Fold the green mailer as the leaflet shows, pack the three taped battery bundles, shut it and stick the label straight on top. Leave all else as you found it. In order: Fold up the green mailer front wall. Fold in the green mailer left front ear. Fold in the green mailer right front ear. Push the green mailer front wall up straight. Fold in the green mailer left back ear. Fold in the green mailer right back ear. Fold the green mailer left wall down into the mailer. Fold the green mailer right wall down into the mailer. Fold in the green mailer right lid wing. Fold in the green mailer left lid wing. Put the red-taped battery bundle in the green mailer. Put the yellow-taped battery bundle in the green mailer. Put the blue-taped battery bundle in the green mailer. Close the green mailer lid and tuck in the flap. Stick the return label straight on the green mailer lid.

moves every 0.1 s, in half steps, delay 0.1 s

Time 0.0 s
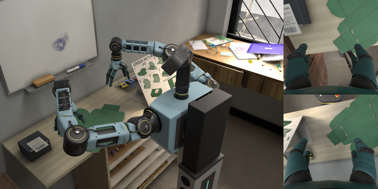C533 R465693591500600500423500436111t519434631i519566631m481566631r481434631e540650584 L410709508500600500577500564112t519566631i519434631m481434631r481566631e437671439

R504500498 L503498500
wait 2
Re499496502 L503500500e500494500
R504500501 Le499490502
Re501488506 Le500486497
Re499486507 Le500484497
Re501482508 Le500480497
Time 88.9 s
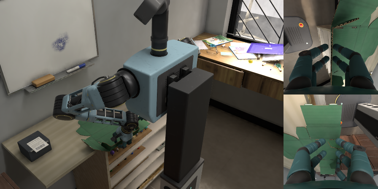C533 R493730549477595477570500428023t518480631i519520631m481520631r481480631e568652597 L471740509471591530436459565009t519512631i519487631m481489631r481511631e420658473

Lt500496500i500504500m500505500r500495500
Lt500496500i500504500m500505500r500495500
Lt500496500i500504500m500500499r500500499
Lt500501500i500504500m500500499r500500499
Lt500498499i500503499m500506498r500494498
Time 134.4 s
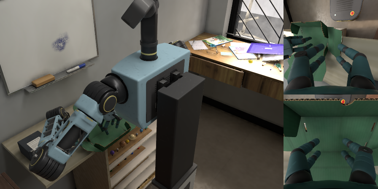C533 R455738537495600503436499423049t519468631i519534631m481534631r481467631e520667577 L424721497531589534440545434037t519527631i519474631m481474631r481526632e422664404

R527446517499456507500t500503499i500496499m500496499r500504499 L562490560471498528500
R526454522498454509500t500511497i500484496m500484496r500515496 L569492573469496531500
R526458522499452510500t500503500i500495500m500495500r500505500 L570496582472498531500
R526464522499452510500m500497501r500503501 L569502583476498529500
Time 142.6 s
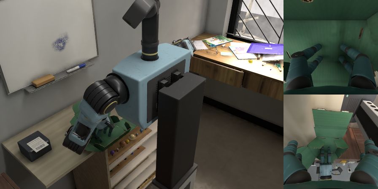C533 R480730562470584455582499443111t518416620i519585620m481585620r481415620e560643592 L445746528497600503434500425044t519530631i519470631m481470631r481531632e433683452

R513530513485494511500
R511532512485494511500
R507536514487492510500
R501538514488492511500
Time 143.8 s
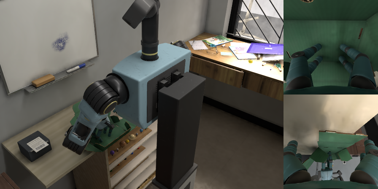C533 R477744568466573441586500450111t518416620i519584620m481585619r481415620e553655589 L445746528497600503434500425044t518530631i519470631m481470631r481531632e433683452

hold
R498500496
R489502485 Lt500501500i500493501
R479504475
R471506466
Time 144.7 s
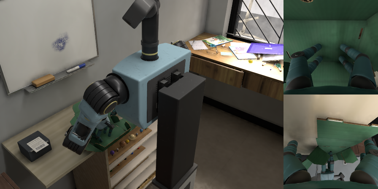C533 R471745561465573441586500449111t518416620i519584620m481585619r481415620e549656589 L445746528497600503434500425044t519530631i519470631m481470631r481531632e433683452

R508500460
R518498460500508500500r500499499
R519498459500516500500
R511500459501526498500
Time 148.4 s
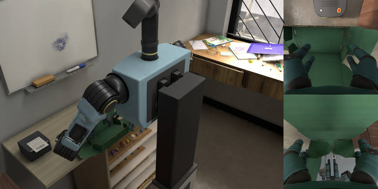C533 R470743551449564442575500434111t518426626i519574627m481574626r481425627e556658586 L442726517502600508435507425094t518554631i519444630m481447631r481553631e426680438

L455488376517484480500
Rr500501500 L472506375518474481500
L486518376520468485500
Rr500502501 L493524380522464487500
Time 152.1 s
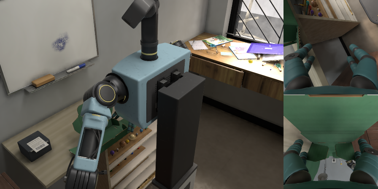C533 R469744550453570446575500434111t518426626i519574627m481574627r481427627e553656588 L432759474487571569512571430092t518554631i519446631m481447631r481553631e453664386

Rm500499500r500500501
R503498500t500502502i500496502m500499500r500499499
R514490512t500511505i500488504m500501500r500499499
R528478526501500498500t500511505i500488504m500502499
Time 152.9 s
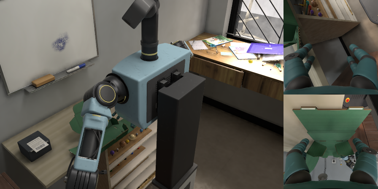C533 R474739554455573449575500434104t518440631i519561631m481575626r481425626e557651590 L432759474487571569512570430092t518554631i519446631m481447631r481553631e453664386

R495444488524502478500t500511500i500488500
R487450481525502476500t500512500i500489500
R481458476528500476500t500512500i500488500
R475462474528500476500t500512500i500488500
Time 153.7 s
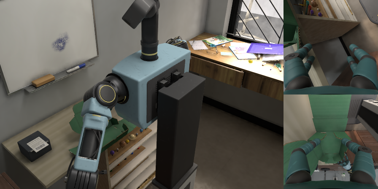C533 R470725549476593473574500433047t518469631i519533631m481575626r481425626e547643594 L432759474487571569512570430092t518554631i519446631m481447631r481553631e453664386

R450498453526500478500t500503500i500497500m500498502r500502502
R446504450526500478500t500502500i500497500m500489505r500512505
R447516448524500478500i500498500m500489503r500511503
R450528451522500480500m500488502r500512502
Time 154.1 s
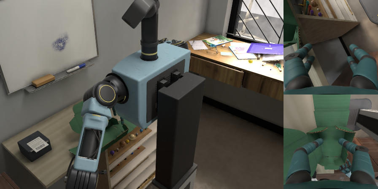C533 R462724542488598487574500433035t518475631i519526631m481571628r481430629e527645592 L432759474487571569512570430092t518554631i519446631m481447631r481553631e453664386

R460544461518500484500m500488501r500513501
R469556472515500489500m500487500r500512500
R479566485m500487500r500512500
R485570496505500497500m500488500r500512500
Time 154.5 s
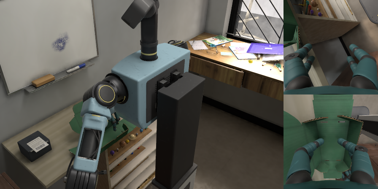C533 R455731536499600498574499433032t518476631i519524631m481556631r481445631e510650584 L432759474487571569512570430092t518554631i519446631m481447631r481553631e453664386

R492556501m500488500r500512500
Rm500488500r500512500
Rm500488500r500512500
Rm500488500r500512500
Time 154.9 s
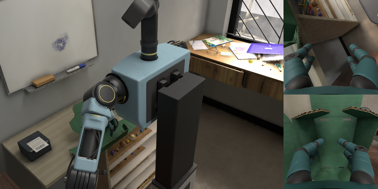C533 R452740535501600500574499433032t518476631i519524631m481542631r481458631e507655579 L432759474487571569512570430092t518554631i519446631m481447631r481553631e453664386

Rm500488500r500512500
Rt500501500i500499500
Rt500509497i500486496m500487497r500513497
Rt500499500i500499500m500498500r500503500
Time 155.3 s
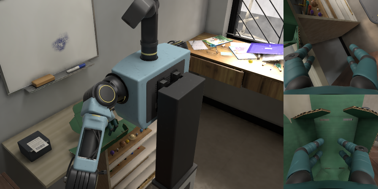C533 R452741535500600500574500433032t518476631i519524631m481529631r481471631e507655579 L432759474487571569512571430092t518554631i519446631m481447631r481553631e453664386

Rt500498500i500502500m500497500r500503500
Rr500499501
Ri500504501
hold
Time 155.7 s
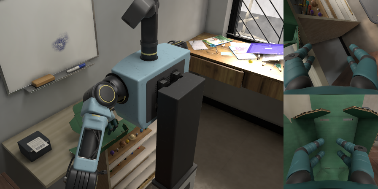C533 R452741535500600500574500433029t518477631i519522630m481525631r481476631e507655579 L432759474487571569512570430092t518554631i519446631m481447631r481553631e453664386

R503500503
hold
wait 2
R501518498 L498500496
R501536498 L495502491
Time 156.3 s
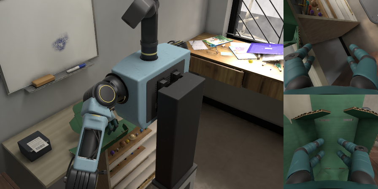C533 R452741535500600500574500433031t518476631i519524631m481524631r481476631e507655579 L432759474487571569512570430092t518554631i519446631m481447631r481553631e453664386

R501544498 L492502488
R500536500 L492498488500502500500
R500522500 L491480492500512500500
L494462498500524500500
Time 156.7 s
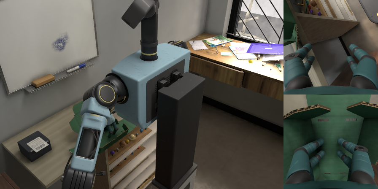C533 R452746535501600500574500433031t518476631i519524631m481524631r481476631e507657577 L431759473488571569512570430092t518554631i519446631m481447631r481553631e451663385

R503512500 L495452503498532499500
L496448507496536499500
Rt500502500i500497500m500497500r500503500 L496448507496538499500
Rt500505499i500492498m500492498r500508498 L498450506496536499500
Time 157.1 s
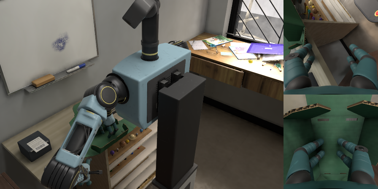C533 R452746535500600500574500433031t518476631i519524631m481524630r481476631e507658577 L430753473498571570502570429092t518554631i519446631m481447631r481553631e436655386

Rt500506499i500490498m500491498r500509498 L496464499496526499500
Ri500491498
Ri500496500m500497500r500505500
Rt500501501i500501501m500501501r500500501
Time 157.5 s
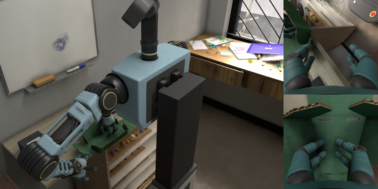C533 R452747536500600501574501433022t519479630i519517629m481517629r481482629e506658576 L429747473509573568490568428092t518554631i519446631m481447631r481553631e422645390

Rt500500501i500504501m500503501r500497501
Rt500499501i500505501m500505501r500496501
Ri500505501r500496501
Ri500505501m500505501r500496501 L502498501
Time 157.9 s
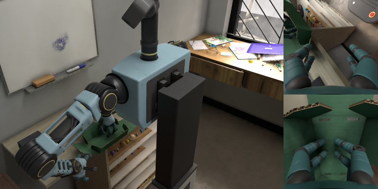C533 R452747535500600501574501433022t519478630i519517629m481517629r481482629e506658576 L430746473510573568490568428092t518554631i519446631m481447631r481553631e421645391

Rr500496501 L502498504
Rt500499500r500496501
Rt500499501m500504502
Ri500504501r500496501 L503498503
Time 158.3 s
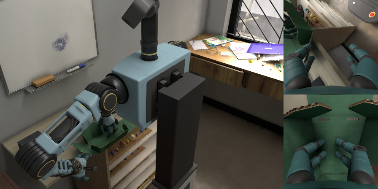C533 R452747535500600501574501433024t519478630i519519629m481519629r481481630e506658576 L430746473510573568490568428092t518554631i519446631m481447631r481553631e421645391

Rt500499501
hold
Rm500505501
Ri500503501r500497501 L502496501496500502500t500488500i500511500m500510500r500489500
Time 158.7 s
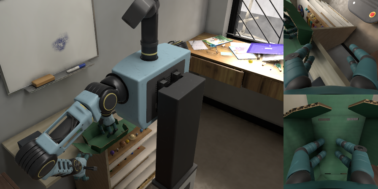C533 R452747535500600501574501433026t519478630i519520630m481518630r481480630e506658576 L430746474510573568490568428092t518554631i519446631m481447631r481553631e421645391

L503492500489502501500t500487500i500513500m500511500r500488500e516502487
L504486498481504497500t500488500i500512500m500511500r500488500e520500483
L504482498477506496500t500488500i500512500m500511500r500488500
L502482501478512498500t500488500i500512500m500511500r500488500
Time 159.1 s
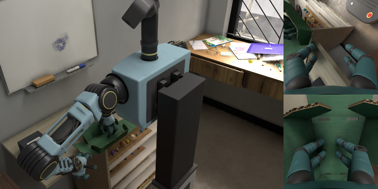C533 R452747535500600501574501433026t519478630i519520630m481519629r481480630e506658576 L430745473511576564489565425070t518542631i519457631m481456631r481544631e423645389

L495482506487524500500t500488500i500512500m500511500r500488500
L490482512497534500500t500488500i500512500m500512500r500488500
L489482517504542501500t500488500i500512500m500512500r500488500
L489482519508544499500t500495500i500511500m500512500r500489500
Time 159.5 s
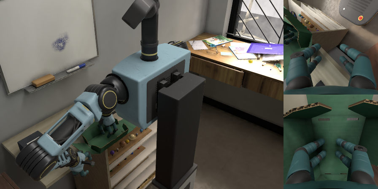C533 R452747535500600501574501433026t519478630i519520630m481519630r481480630e506658577 L429743474518582555481558421043t518529631i519469631m481468632r481531631e422644390

L489480522508544499500t500495500i500505500m500506500r500494500
L491480524508544499500t500499500i500501500r500499500
L490478528508546499500t500494499i500506498m500506498r500494498
L490476534508544499500t500491497i500512496m500512496r500488496
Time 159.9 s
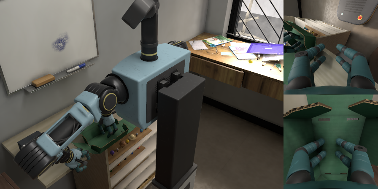C533 R452747535500600501574501433026t519478630i519520630m481520630r481480630e506658577 L428740477531579552463561430027t518521631i519478631m481479631r481522631e420645392

L491474539507540498500t500490497i500514495m500514495r500486495
L493472546507530498500t500503501i500498501m500497501r500502501
L495472550505518497500m500491503
L499474554505508497500m500487504
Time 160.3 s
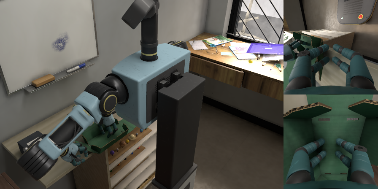C533 R452747535500600501574501433026t519478630i519520630m481520630r481480630e506658577 L426736482544577547449564443009t518513629i519488628m481490628r481511628e419651395

L502476554504500498500m500490503
L506476555505496497500m500493502
L509476555505494497500m500495501
L511478556507494495500
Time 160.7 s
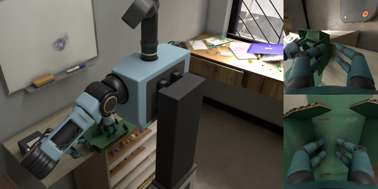C533 R452747535500600501574501433026t519478630i519520630m481520630r481480630e506658577 L426732491546574548448567446024t518520631i519480631m481478632r481520631e419656399

L515480554507496495500m500498500
L516482550505496494500m500499500
L518488538m500500499
L517492527m500501500
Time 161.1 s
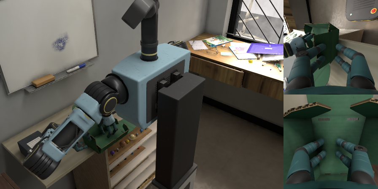C533 R452747535500600501574501433026t519478630i519520630m481520630r481480630e506658577 L428728500547571552452570447024t518520631i519480631m481477632r481520631e419660403

L516496518
L515496513
Lm500499500
L498496496497500503500m500499500
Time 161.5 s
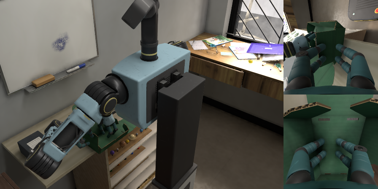C533 R452747535500600501574501433026t519478630i519520630m481520630r481480630e506658577 L430727504548571552453571447024t518520631i519480631m481480631r481520631e419662405

L481494476492500509500
L468488463484500516500
L467480462478502520500
R506500499e497494503 L473472470472502524500
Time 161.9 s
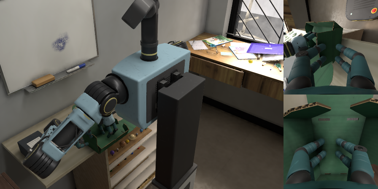C533 R452747535500600501574501433026t519478630i519520630m481520630r481480630e506658577 L428726501545574550450567445024t518520631i519480631m481480631r481520631e418659403

R506478499 L481468479470500527500
R504464501 L487470487474500525500
R503464500t500499501i500502501m500502501r500498501 L495480493483500517500m500500501
Rt500499500 Lm500501500
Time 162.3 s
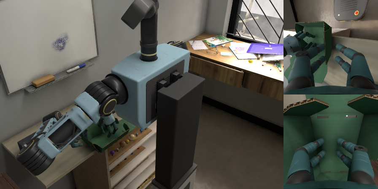C533 R452744535500600501574500433029t519477631i519522631m481523630r481478631e506656578 L423722496534586537442550436024t518520631i519480631m481479631r481520631e415654403

hold
R503498500i500501500r500499500
hold
hold
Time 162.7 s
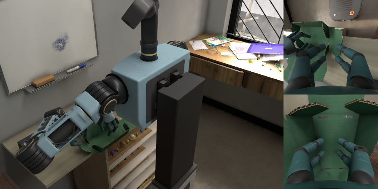C533 R452742535500600500574500433031t519476631i519524631m481524631r481476631e506655579 L423721496531589534440546434024t518520631i519480631m481480631r481520631e414654403

hold
R504478498t500489500i500511500m500511500r500489500 Lt500510500i500490500m500490500r500511500
R508456496t500477500i500523500m500523500r500477500
R511440496499500502500t500467500i500533500m500534500r500467500 Li500491500
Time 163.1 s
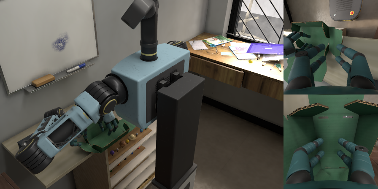C533 R452740535500600500574500433040t519471631i519528631m481528631r481472631e507655579 L423721496531589534440546434032t518524631i519476631m481476631r481524631e414654403

R517438501497500503500t500463497i500539497m500539497r500461497
R525442511493500505500t500463490i500541489m500541489r500459489
R533450523489500509500t500470488i500533487m500532487r500467487 L506498502497500503500
R541462535485498511500 L523494516487498510500
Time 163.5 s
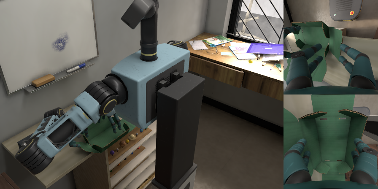C533 R455730535498600498574500433111t519427627i519571628m481571628r481429628e509650583 L423721496531589534440546434044t518530631i519470631m481470631r481531631e414654403

R548474543483498514500i500510494 L543490533476498519500
R552484546483498514500 L559490554470498527500
R552488546482498516500m500502499 L566492568469498531500
R551494545482498516500 L568498578473498532500
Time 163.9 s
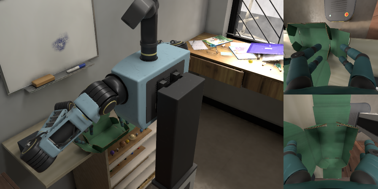C533 R462726542490599489575500434111t519415620i519585620m481584620r481415620e523647591 L429720501522595523437531429044t518530631i519470631m481470631r481531631e414660410

R546498541479496516500e595476520 L567502582477498530500
R542504537480496515500 L567508585481498529500
R539508535480494515500 L564514582483498527500
R535514529480492515500 L552534572485498521500
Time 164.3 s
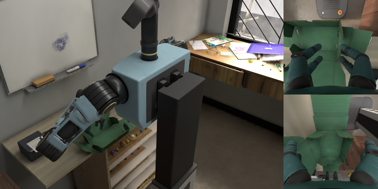C533 R469726549482596478576500435111t519414620i519585620m481586619r481415619e539643594 L439721514505599510434511425044t518530631i519470631m481470631r481531631e416672432

R532518527480492515500 L536556556490500515500
R529520524480492515500 L516580537495500509500
R528522523480492515500 L500592521
R526522522480492515500 L491594511
